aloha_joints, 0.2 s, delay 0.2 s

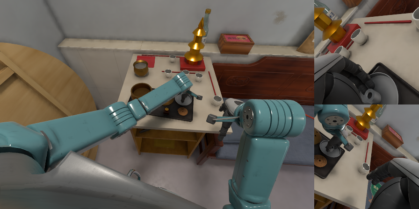R joints 19 -7 -25 132 -16 -115 15, 397 -101 191, 0 0 -100, 100 0 0, 96, tips 15 -12 123, 21 106 124, 4 106 125. L joints 46 -2 -39 57 3 -63 38, 606 57 28, 0 0 -100, -100 0 0, 26, tips 16 -25 124, 24 -66 125, 7 -66 125. Torso joints 423. Base. Camera 104 26 588, 57 21 -79, 35 -94 0
[0.804, -0.027, -0.684, 0.995, 0.051, -1.095, 0.660, 0.27, 0.016, -0.025, 0.124, 0.024, -0.066, 0.125, 0.007, -0.066, 0.125, 0.333, -0.122, -0.441, 2.311, -0.286, -2.007, 0.257, 1.00, 0.015, -0.012, 0.123, 0.021, 0.106, 0.124, 0.004, 0.106, 0.125, 0.423, 0.000, 0.000, 0.000]

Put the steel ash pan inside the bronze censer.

[0.802, -0.030, -0.684, 0.983, 0.048, -1.083, 0.661, 0.13, 0.015, -0.031, 0.124, 0.024, -0.058, 0.125, 0.007, -0.057, 0.125, 0.332, -0.122, -0.441, 2.311, -0.285, -2.006, 0.257, 1.00, 0.015, -0.012, 0.123, 0.021, 0.106, 0.124, 0.004, 0.106, 0.125, 0.423, 0.000, 0.000, 0.000]
